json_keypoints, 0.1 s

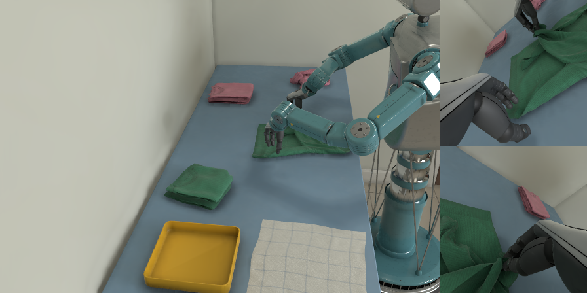R 490 -127 60, 0 0 -100, 77 -63 0, 0, tips 14 38 125, 21 50 125, 4 50 127. L 554 169 69, 0 0 -100, -48 88 0, 44, tips 16 -17 124, 21 -76 125, 4 -76 125. Base. Camera 453 1650 966, 18 -84 -52, -98 -18 -4
{"right": {"points": [490.5, -126.8, 180.4, 482.4, -120.7, 60.4, 497.9, -133.4, 60.4], "thumb": [13.5, 37.8, 125.3], "index": [21.0, 50.0, 125.3], "middle": [4.1, 49.6, 126.6]}, "left": {"points": [553.9, 168.9, 189.4, 538.5, 196.8, 69.4, 569.0, 141.0, 69.3], "thumb": [15.6, -17.5, 124.3], "index": [20.8, -76.0, 125.3], "middle": [4.0, -76.0, 125.0]}, "base": [0.0, 0.0, 0.000]}

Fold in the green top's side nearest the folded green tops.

{"right": {"points": [490.7, -126.8, 180.4, 482.6, -120.6, 60.4, 498.1, -133.3, 60.4], "thumb": [19.6, 76.8, 105.2], "index": [18.2, 27.9, 113.0], "middle": [5.2, 34.7, 118.2]}, "left": {"points": [557.1, 162.1, 184.1, 543.7, 185.7, 64.2, 570.1, 138.5, 64.1], "thumb": [15.6, -22.4, 124.3], "index": [20.8, -71.1, 125.3], "middle": [4.0, -71.1, 125.0]}, "base": [0.1, 0.0, 0.000]}
